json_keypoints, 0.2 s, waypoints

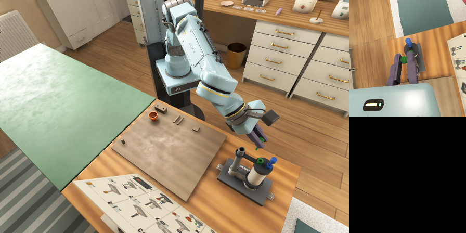R 796 -6 263, 62 42 -66, 56 -83 -1, 13. Camera 978 -270 701, -62 14 -77, 31 95 -8
{"arm": {"points": [721.5, -56.6, 342.9, 786.8, 7.5, 263.5, 805.0, -19.7, 263.3]}}

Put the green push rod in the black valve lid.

{"arm": {"points": [745.3, -53.1, 332.9, 812.0, 8.1, 253.5, 823.7, -8.1, 253.4]}}
